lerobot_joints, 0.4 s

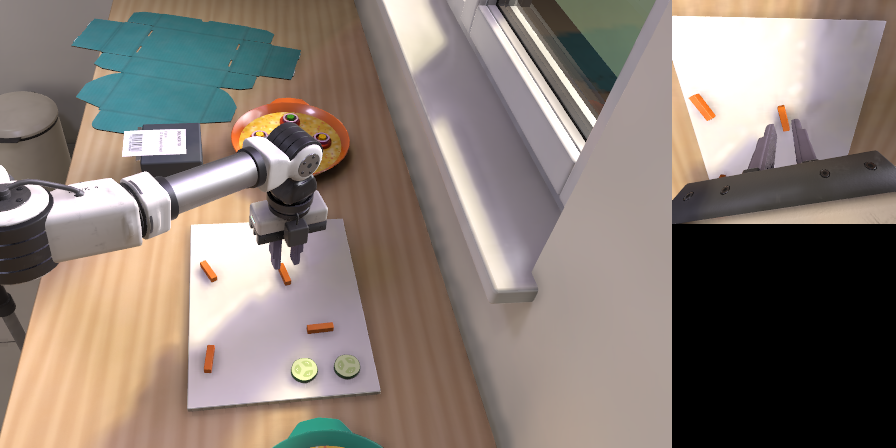R joints 49 98 -96 93 -82 84 -71, 783 -30 57, -1 -1 -100, 92 40 -1, 22. Torso joints 591. Base. Camera 802 -685 815, 6 70 -71, 100 1 10
{"j1.pos": 49.2, "j2.pos": 98.1, "j3.pos": -96.5, "j4.pos": 93.3, "j5.pos": -82.0, "j6.pos": 83.7, "j7.pos": -70.7, "grip.pos": 20, "t1.pos": 591.4, "forward.pos": 0.0, "left.pos": 0.0, "turn_left.pos": 0.0}

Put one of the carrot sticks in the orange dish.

{"j1.pos": 49.1, "j2.pos": 97.5, "j3.pos": -97.3, "j4.pos": 93.4, "j5.pos": -82.9, "j6.pos": 83.0, "j7.pos": -70.4, "grip.pos": 20, "t1.pos": 591.4, "forward.pos": 0.1, "left.pos": 0.0, "turn_left.pos": 0.0}
